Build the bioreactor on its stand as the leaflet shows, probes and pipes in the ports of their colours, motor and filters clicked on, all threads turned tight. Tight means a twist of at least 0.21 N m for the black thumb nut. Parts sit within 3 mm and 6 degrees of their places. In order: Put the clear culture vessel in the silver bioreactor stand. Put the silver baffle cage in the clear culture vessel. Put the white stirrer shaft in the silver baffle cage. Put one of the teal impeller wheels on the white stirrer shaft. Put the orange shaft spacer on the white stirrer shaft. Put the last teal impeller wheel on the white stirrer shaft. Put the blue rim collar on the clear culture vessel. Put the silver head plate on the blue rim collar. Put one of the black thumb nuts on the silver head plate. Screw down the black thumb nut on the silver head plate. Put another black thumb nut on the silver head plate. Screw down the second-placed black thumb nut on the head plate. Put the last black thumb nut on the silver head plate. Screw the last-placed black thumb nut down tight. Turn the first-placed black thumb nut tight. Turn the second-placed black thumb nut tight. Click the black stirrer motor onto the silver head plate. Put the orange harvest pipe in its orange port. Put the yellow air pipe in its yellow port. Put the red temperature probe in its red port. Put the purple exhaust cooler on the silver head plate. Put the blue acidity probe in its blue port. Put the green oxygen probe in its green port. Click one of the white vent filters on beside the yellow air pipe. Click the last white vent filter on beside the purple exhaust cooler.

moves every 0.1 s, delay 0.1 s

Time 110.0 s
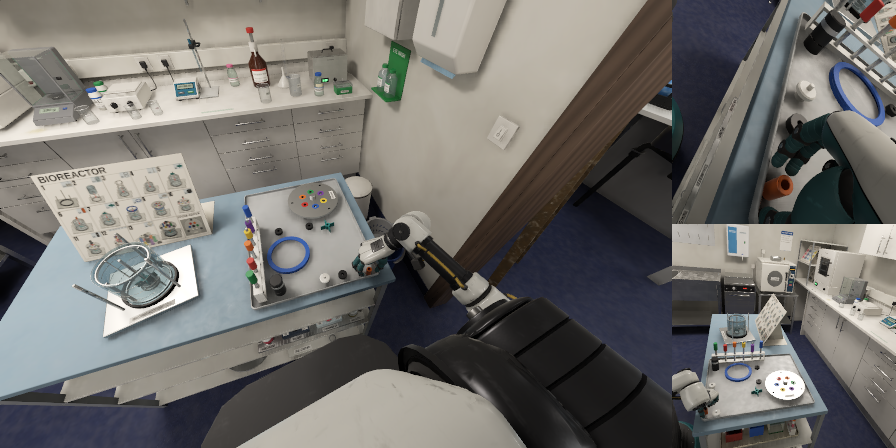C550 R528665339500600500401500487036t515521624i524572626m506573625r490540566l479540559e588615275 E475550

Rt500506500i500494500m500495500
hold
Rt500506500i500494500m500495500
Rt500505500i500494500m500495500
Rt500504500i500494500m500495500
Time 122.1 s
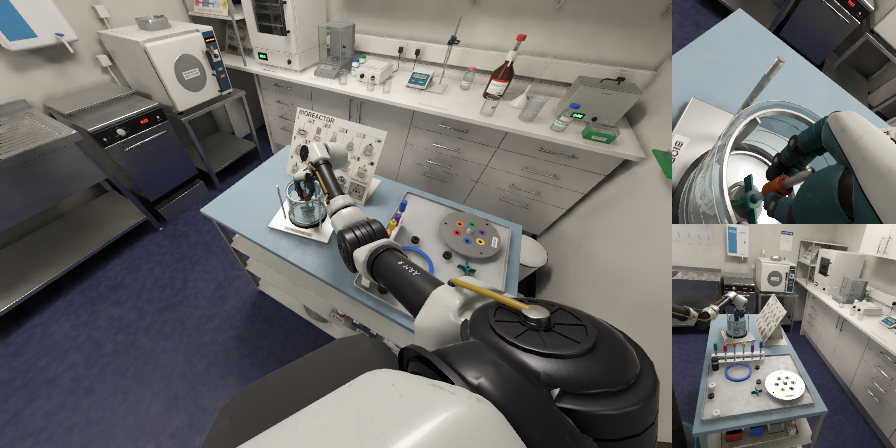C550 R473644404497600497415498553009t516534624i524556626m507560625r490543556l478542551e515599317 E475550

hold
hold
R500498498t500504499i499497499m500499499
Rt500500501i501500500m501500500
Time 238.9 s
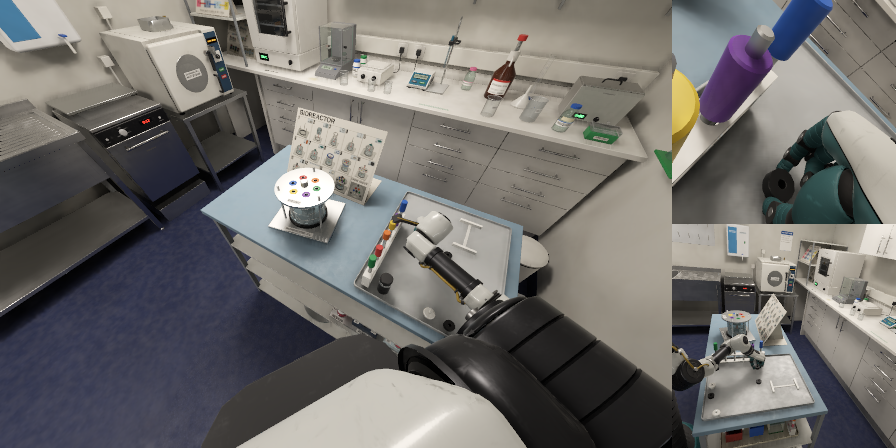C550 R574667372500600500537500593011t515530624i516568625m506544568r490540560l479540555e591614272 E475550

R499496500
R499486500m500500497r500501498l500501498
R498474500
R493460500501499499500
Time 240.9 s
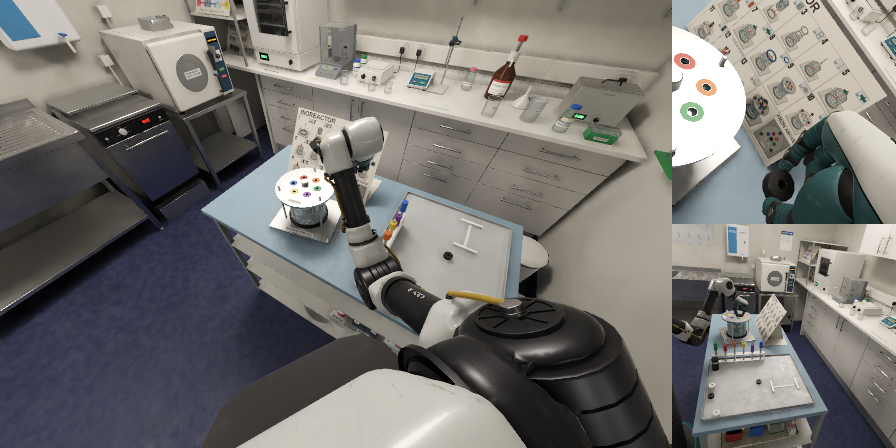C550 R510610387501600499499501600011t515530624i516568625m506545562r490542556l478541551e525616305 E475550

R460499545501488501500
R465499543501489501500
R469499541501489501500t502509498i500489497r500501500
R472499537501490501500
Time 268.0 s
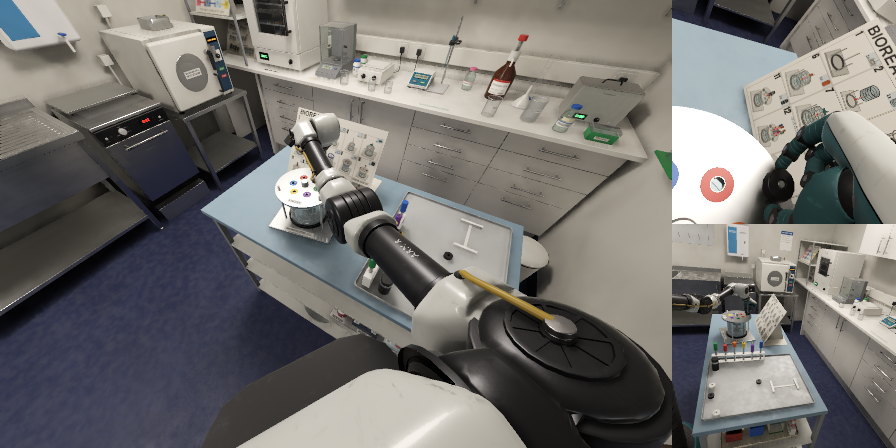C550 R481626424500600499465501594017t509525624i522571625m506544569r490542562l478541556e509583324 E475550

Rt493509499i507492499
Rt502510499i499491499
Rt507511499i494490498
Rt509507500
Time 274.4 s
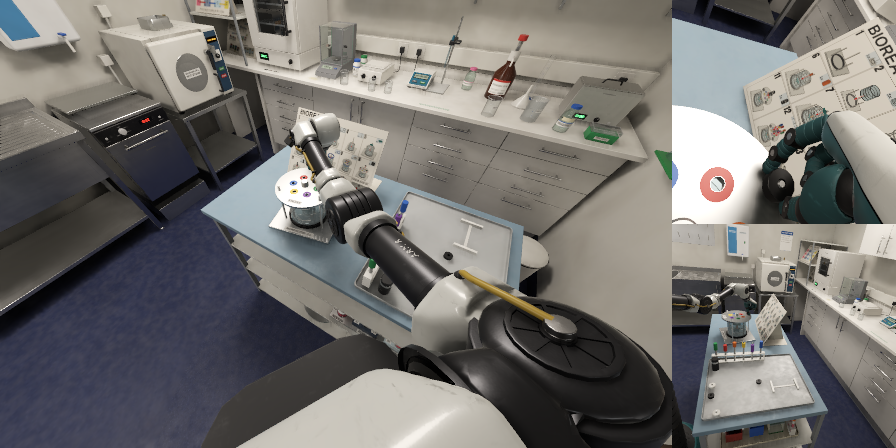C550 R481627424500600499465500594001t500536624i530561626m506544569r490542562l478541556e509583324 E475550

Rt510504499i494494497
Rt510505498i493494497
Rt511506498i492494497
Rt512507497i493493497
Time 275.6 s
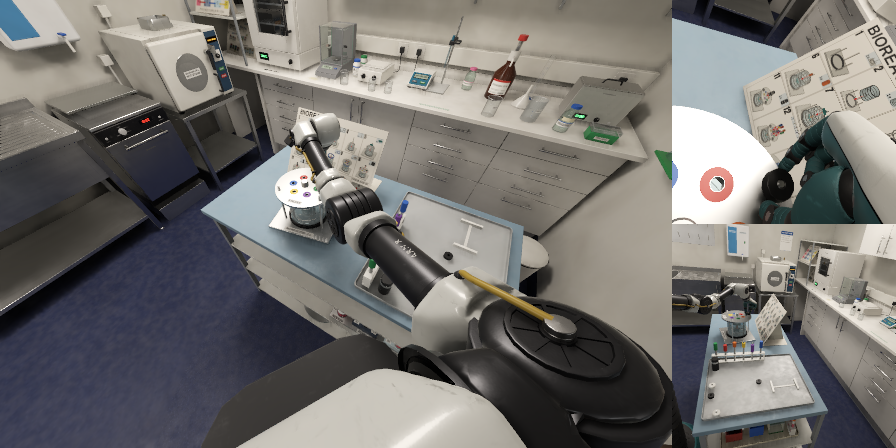C550 R481627424500600499465500594018t516525624i515571625m506544569r490542562l478541556e509583324 E475550

Rt483507500i516493500
Rt488509500i511491500
Rt496509499i503491499
Rt504510499i496491498
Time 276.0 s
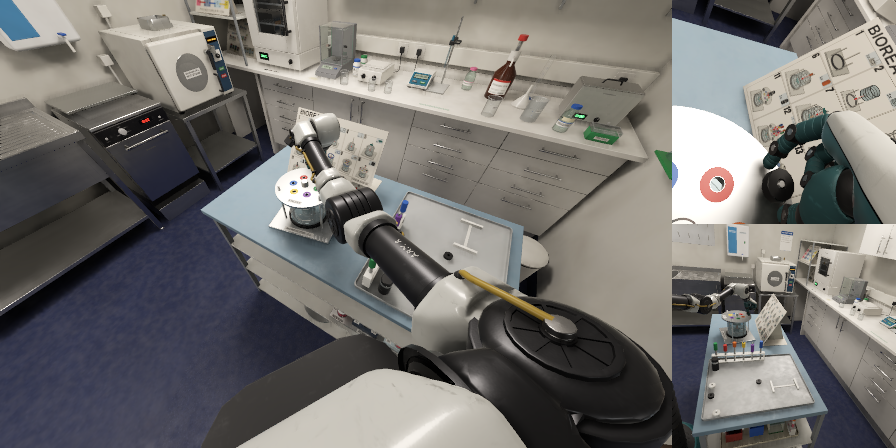C550 R481627424500600499465501594007t498532624i532564625m506544569r490542562l478541556e509583324 E475550

Rt508510499i494490498
Rt509506500i495493499
Ri495493498
Rt509505499i494494497
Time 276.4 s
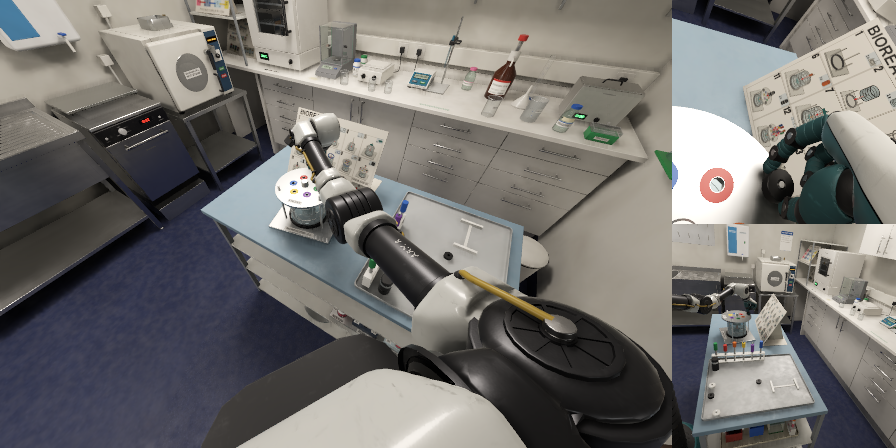C550 R481627424500600499465500594002t501536624i529561625m506544569r490542562l478541556e509583324 E475550

R500499498t511504498i494494497
Rt512505498i493494497
Rt512506498i492493498
Rt512507498i493492498
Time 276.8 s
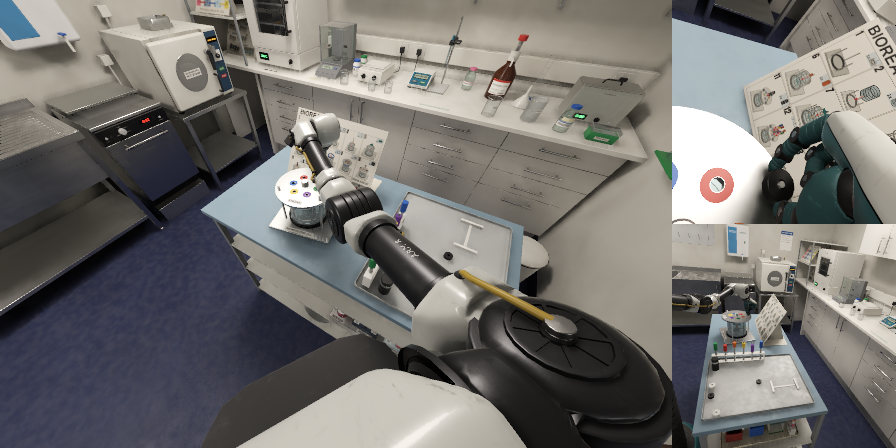C550 R481627424500600499465500594008t506531624i524565625m506544569r490542562l478541556e509583324 E475550

Rt511509497i494491497
Rt509510497i497490497
Rt504500500i497500500
Rt503497500i499503500
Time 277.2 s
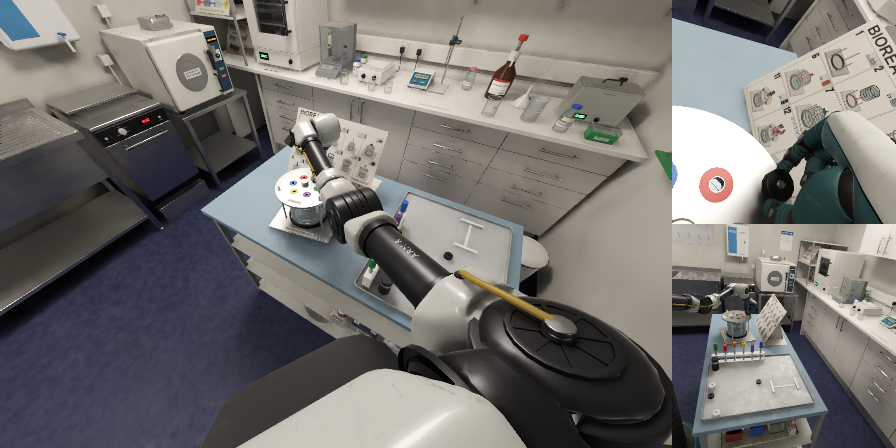C550 R481627424500600500465500594013t515529624i515568625m506544569r490542562l478541556e509583324 E475550

Rt502496500i499503500
Rt496497499i503502499
Rt488500500i510499500
Rt483505500i515495500
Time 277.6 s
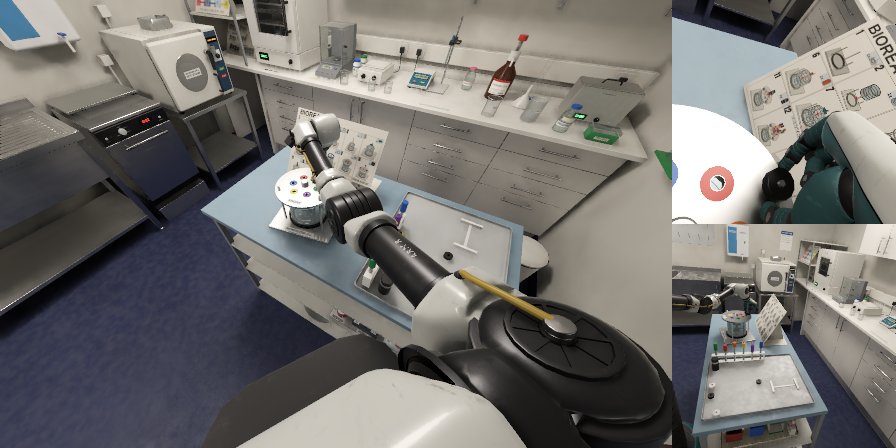C550 R481627424500600499465501594018t514525624i517571625m506544569r490542562l478541556e509583324 E475550

Rt485508500i514492500
Rt493509499i507492499
Rt502510500i499491499
Rt508511499i495490498
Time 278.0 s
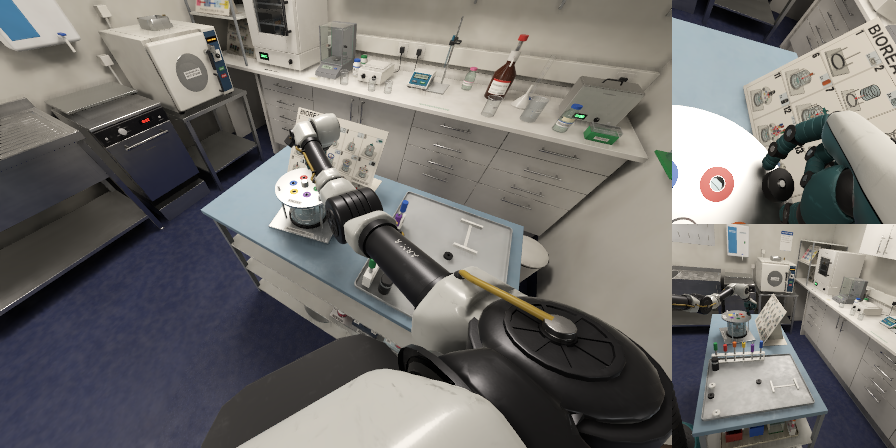C550 R481627424500600499465501594006t498533624i532563625m506544569r490542562l478541556e509583324 E475550

Rt509507500i494491498
Rt509506499i495492498
Rt509505499i494493498
Rt510505498i494493497
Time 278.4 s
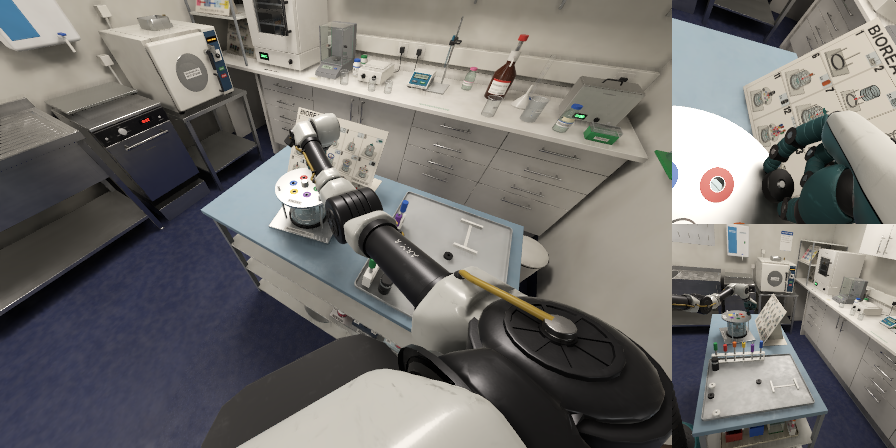C550 R481627424500600499465500594003t501535624i530562626m506544569r490542562l478541556e509583324 E475550

Rt511505498i492493497
Rt512506498i492493497
Rt513508498i493492497
Rt512509497i494491497
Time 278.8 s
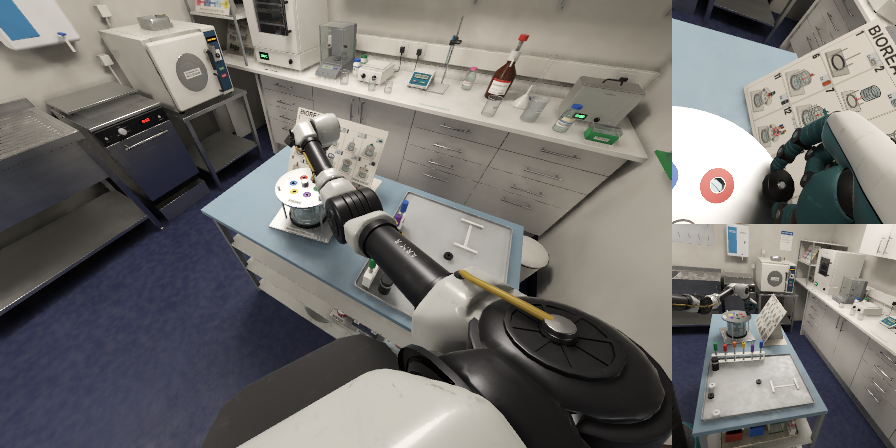C550 R481627424500600499465500594011t507530624i522567626m506544569r490542562l478541556e509583324 E475550

Rt510510497i496490497
Rt504500500i496499500
Rt502498500i498501500
Rt501496500i499503500
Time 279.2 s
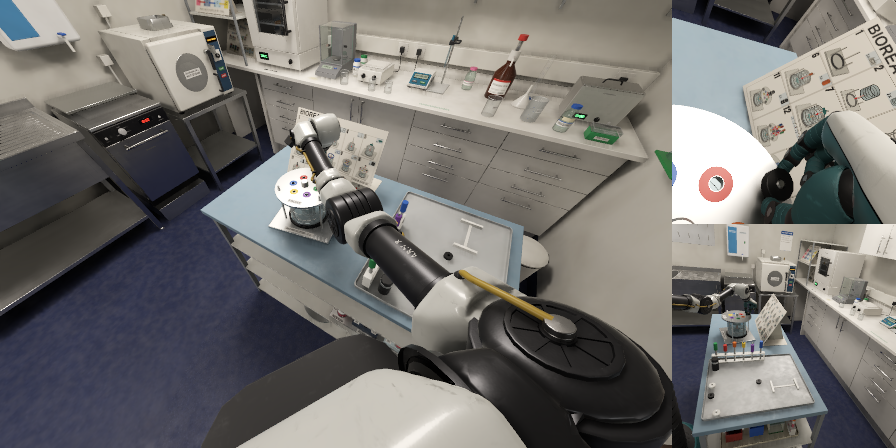C550 R481627424500600500465500594013t516528624i515569626m506544569r490542562l478541556e509583324 E475550

Rt498497499i501503499
Rt492499500i508501500
Rt485503500i514496500
Rt484507500i516492500
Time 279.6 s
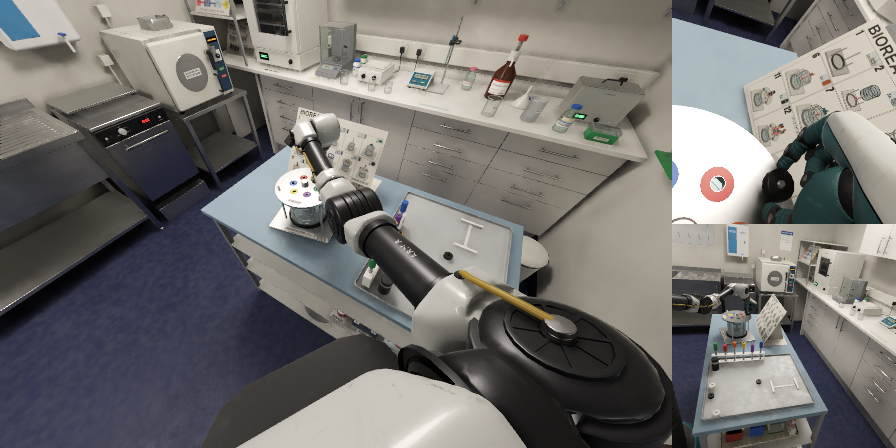C550 R481627424500600499465501594018t511525624i520572625m506544569r490542562l478541556e509583324 E475550

Rt489509500i509492500
Rt498509500i501492499
Rt506510499i496490498
Rt508510499i494490498
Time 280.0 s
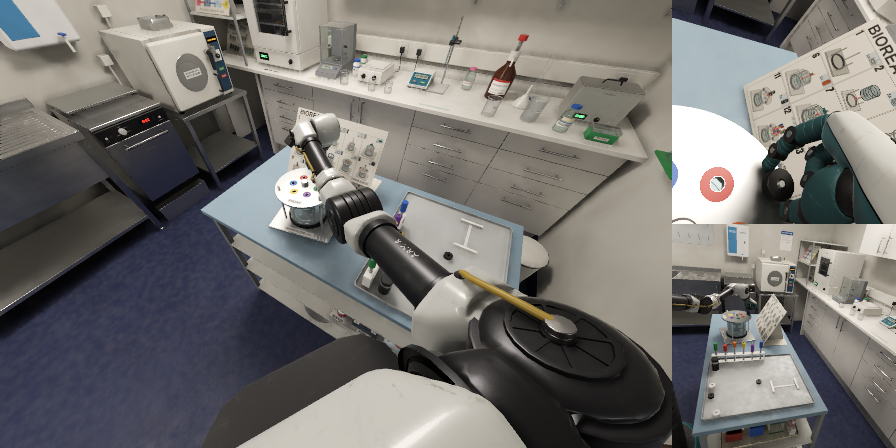C550 R481627424500600499465501594003t499535624i531562625m506544569r490542562l478541556e509583324 E475550

Rt509506499i495493498
Rt509505500i495494498
Rt510505499i495494497
Rt510505498i493494497
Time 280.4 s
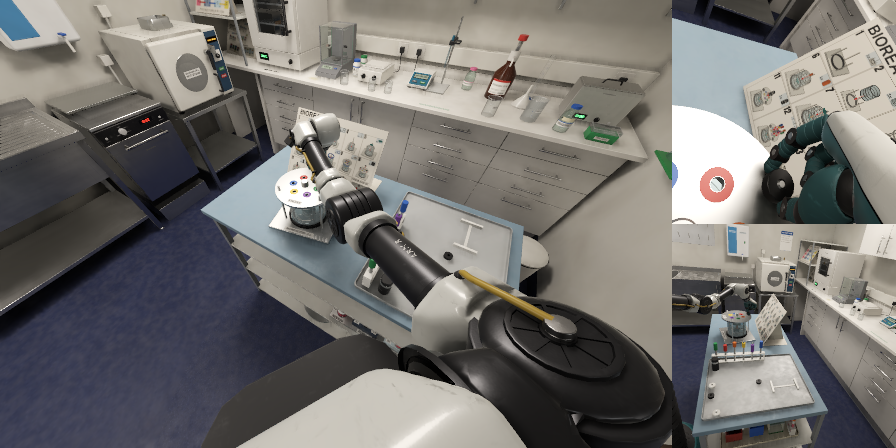C550 R481627424500600499465500594004t502535624i529562626m506544569r490542562l478541556e509583324 E475550

Rt511505498i493494497
Rt511506497i492493497
Rt511508497i493492497
Rt510509497i494491497
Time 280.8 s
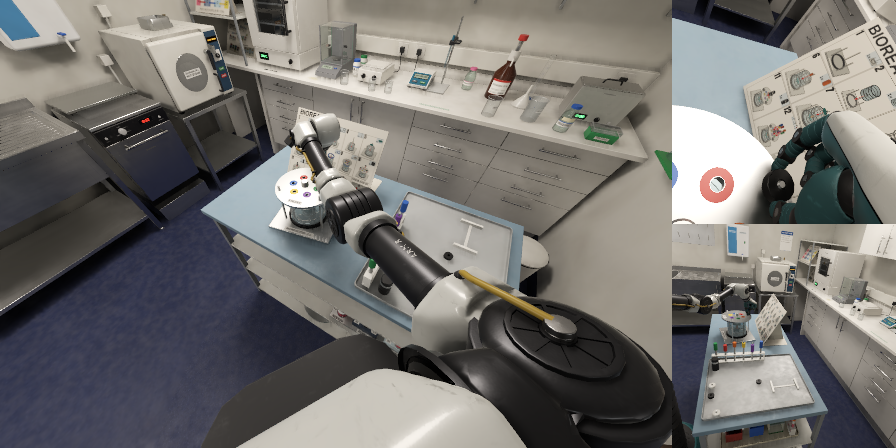C550 R481627424500600499465500594010t509530624i520567625m506544569r490542562l478541556e509583324 E475550

Rt508510497i497490498
Rt503499500i498501500
Rt502496500i499504500
Rt501495500i500504500
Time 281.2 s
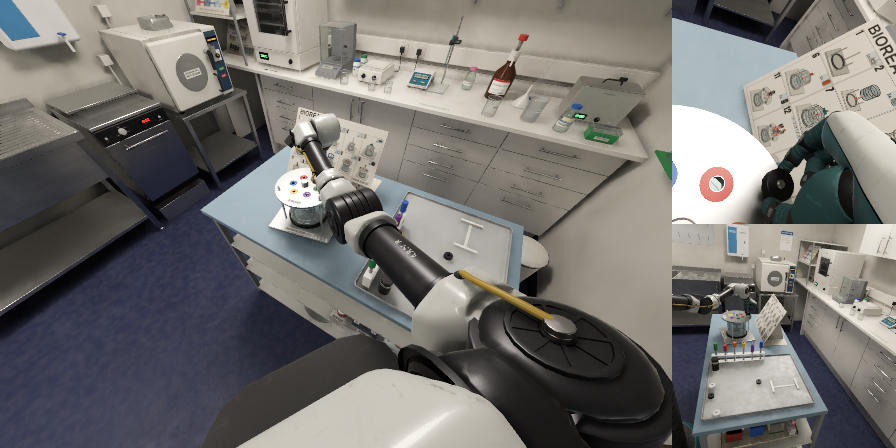C550 R481627424500600499465500594013t516528624i515569625m506544569r490542562l478541556e509583324 E475550

R499498498t495497500i505502500
Rt487501500i512498500
Rt483506500i516494500
Rt486508500i513492500
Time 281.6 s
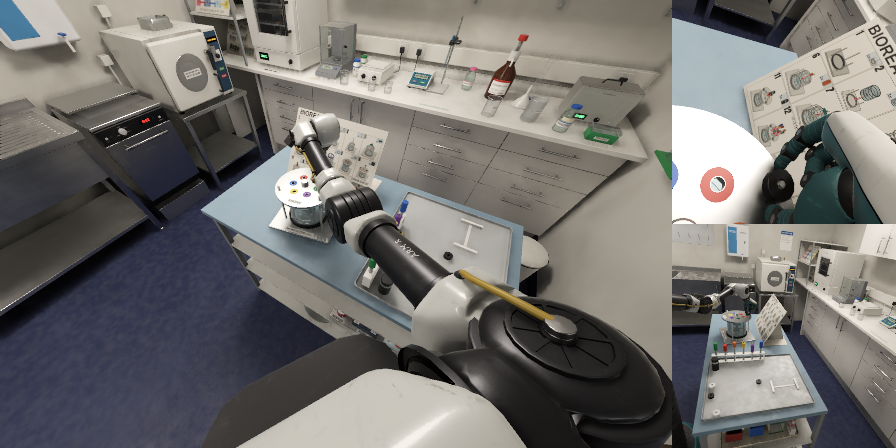C550 R481627424500600499465500594016t507526624i523570625m506544569r490542562l478541556e509583324 E475550

Rt495509499i505492499
Rt503510499i497491498
Rt508511499i494490498
Rt509506500i495492499
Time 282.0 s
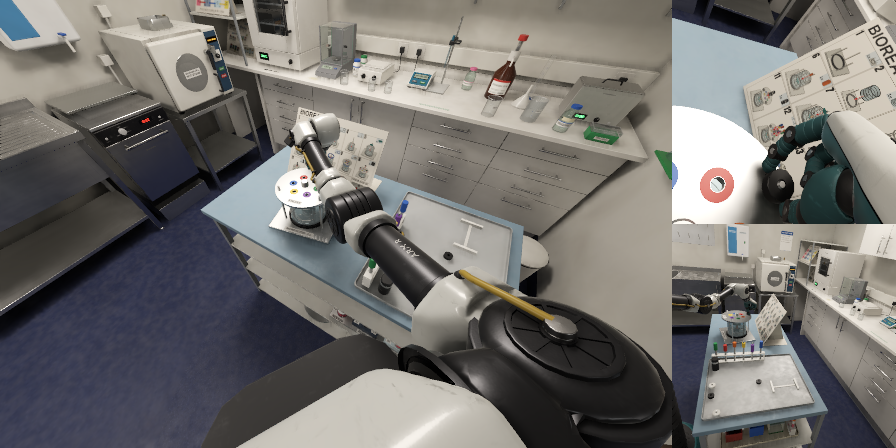C550 R481627424500600499465500594002t500536624i531561625m506544569r490542562l478541556e509583324 E475550

Ri495493499
Rt509505499i494494498
Rt510505499i494494497
Rt511505498i493494497
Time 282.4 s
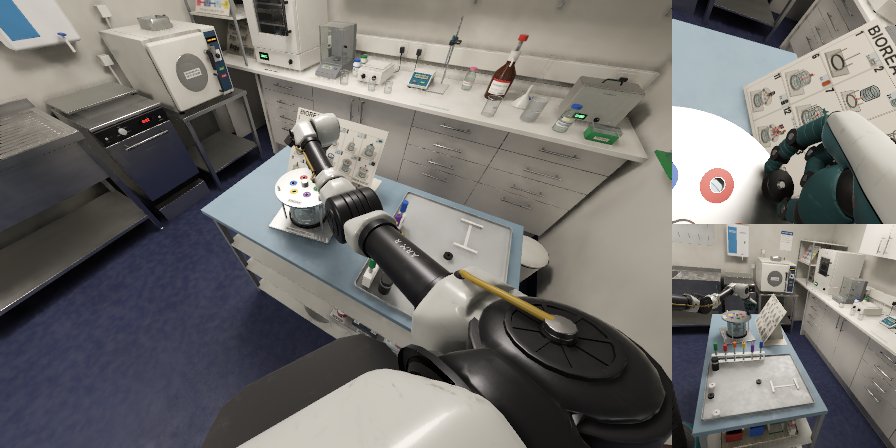C550 R481627424500600500465500594005t502534624i527562626m506544569r490542562l478541556e509583324 E475550

Rt512506498i493494497
Rt513507497i493493497
Rt512509497i494491497
Rt510510497
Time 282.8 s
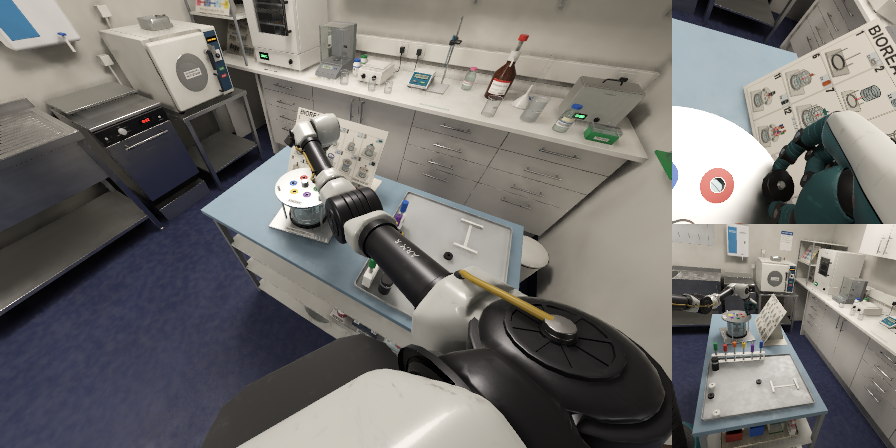C550 R481627424500600499465500594011t510529624i519567625m506544569r490542562l478541556e509583324 E475550

Rt505500500i497500500
Rt503498500i498503500
Rt502496500i498504500
Rt498497500i502502500
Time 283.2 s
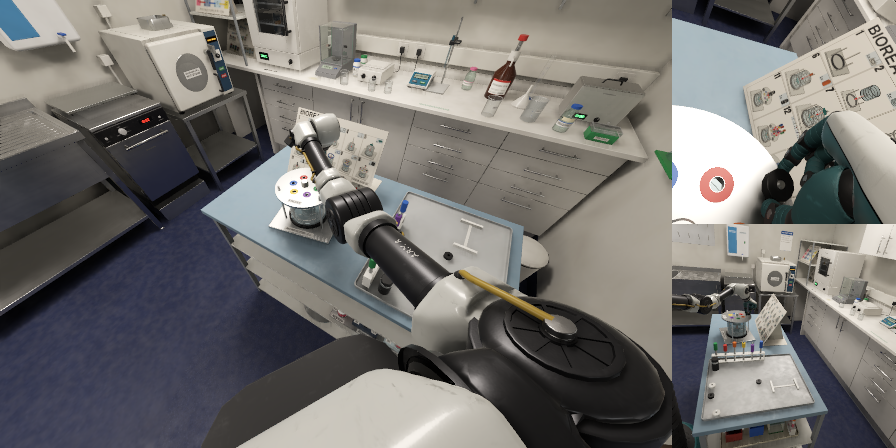C550 R481627424500600499465500594015t516527624i515570625m506544569r490542562l478541556e509583324 E475550

Rt490499500i509500500
Rt484504500i515495500
Rt484508500i515492500
Rt491509499i508492499
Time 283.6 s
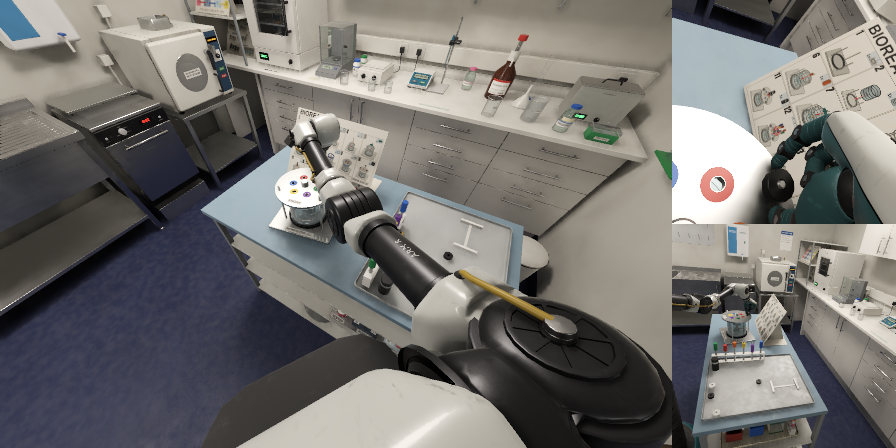C550 R481627424500600499465501594015t504527624i527569626m506544569r490542562l478541556e509583324 E475550

Rt500510499i500491499
Rt507511499i495490498
Rt508510499i494490498
Rt509506500i495493498
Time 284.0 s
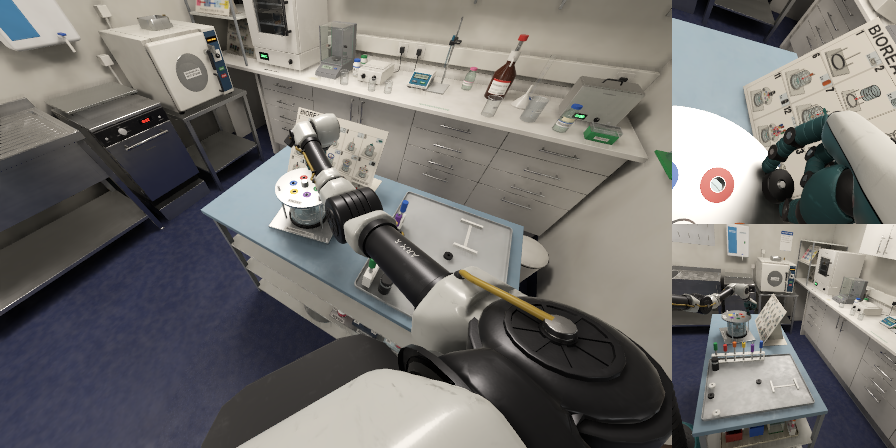C550 R481627424500600499465500594002t500535624i531561625m506544569r490542562l478541556e509583324 E475550

Rt509506499i494493497
Rt510505499i494494497
Rt511505498i493494497
Rt513506498i493493497
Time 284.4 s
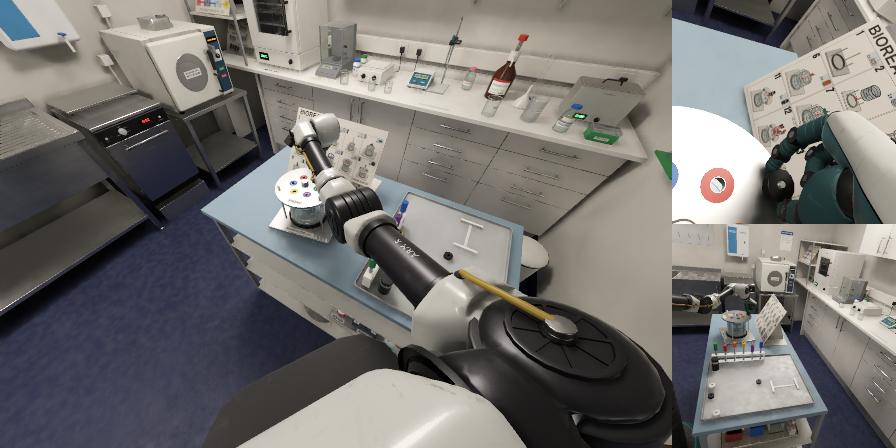C550 R481627424500600499465500594006t502533624i527564625m506544569r490542562l478541556e509583324 E475550

Rt513507498i492493498
Rt513509497i493491497
Rt511510497i495490497
Rt508511497
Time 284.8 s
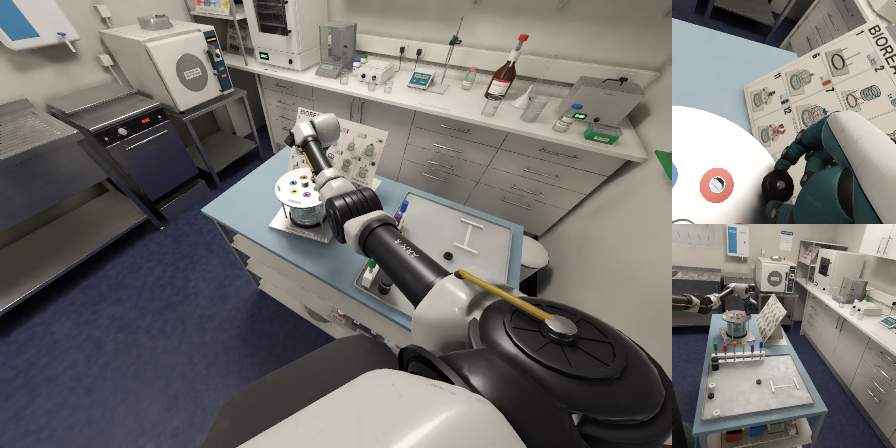C550 R481627424500600499465500594012t513529624i517568626m506544569r490542562l478541556e509583324 E475550

Rt502499500i498501500
Rt501496500i499504500
Rt499496500i500503500
Rt493498500i506501500
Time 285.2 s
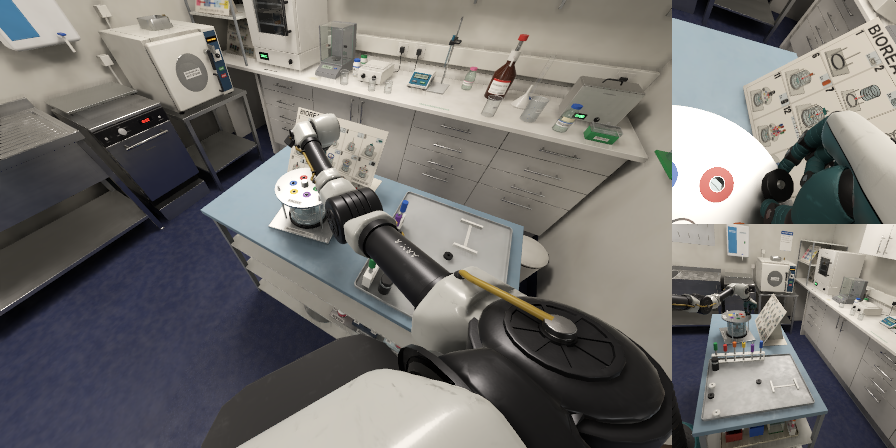C550 R481627424500600499465500594016t516526624i515571625m506544569r490542562l478541556e509583324 E475550

Rt486502500i513497500
Rt484507500i516493500
Rt488509499i511492499
Rt496509499i503492499
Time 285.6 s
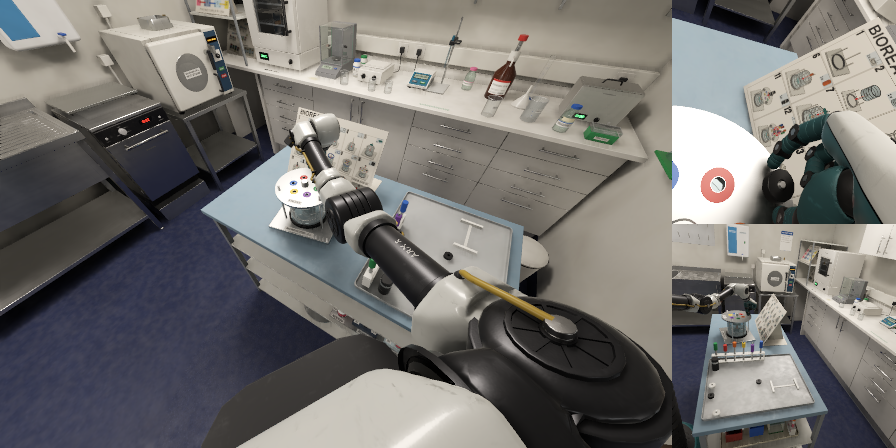C550 R481627424500600499465501594012t501529625i530567626m506544569r490542562l478541556e509583324 E475550

Rt504510499i496491498
Rt508510499i494490498
Rt509506500i495493499
Rt509505500
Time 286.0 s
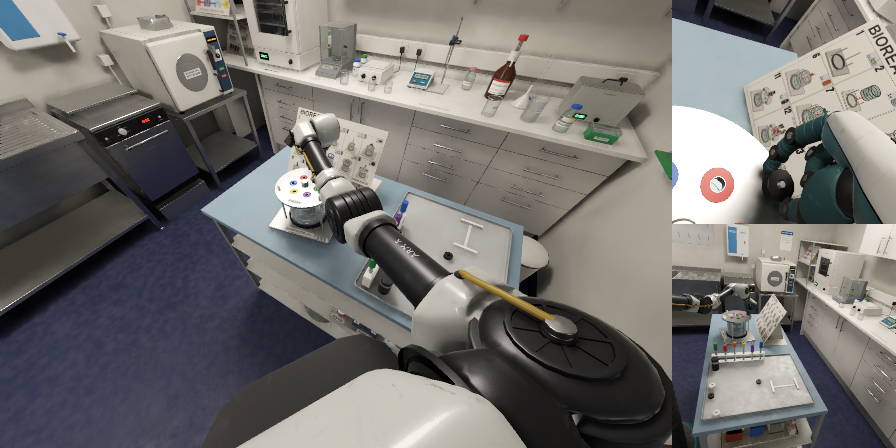C550 R481627424500600499465500594001t500536624i530561625m506544569r490542562l478541556e509583324 E475550

Rt510505499i495494497
Rt510505498i494494497
Rt511505498i493494497
Rt511506498i492494498
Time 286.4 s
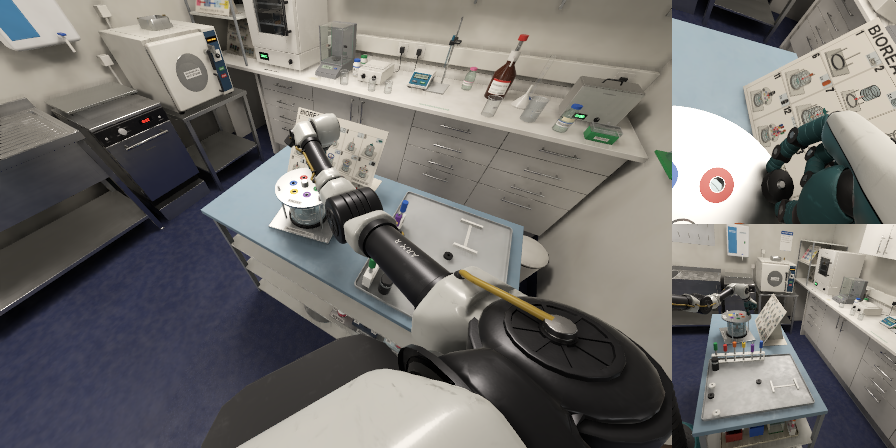C550 R481627424500600499465500594006t504533624i526564625m506544569r490542562l478541556e509583324 E475550

Rt512508498i493493498
Rt511509497i494492497
Rt509510497
Rt504499500i497501500
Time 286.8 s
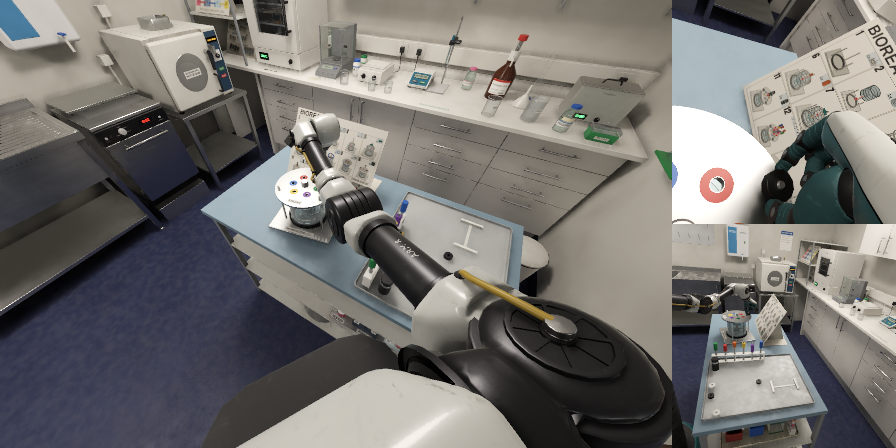C550 R481627424500600499465500594011t514530624i517567625m506544569r490542562l478541556e509583324 E475550

Rt502496500i498503500
Rt502495500i499504500
Rt496497500i503503500
Rt489500500i511500500
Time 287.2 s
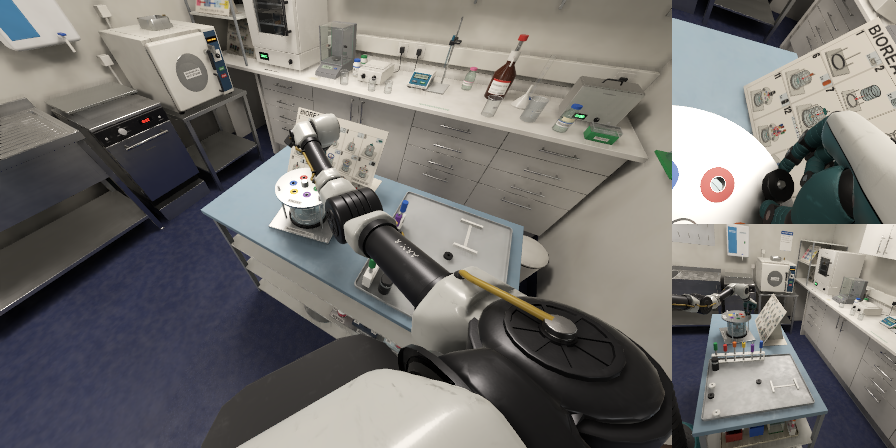C550 R481627424500600499465501594017t517525624i515571625m506544569r490542562l478541556e509583324 E475550

Rt483505500i515495500
Rt485508500i514492500
R500498498t493509499i507491499
Rt502510499i499491499
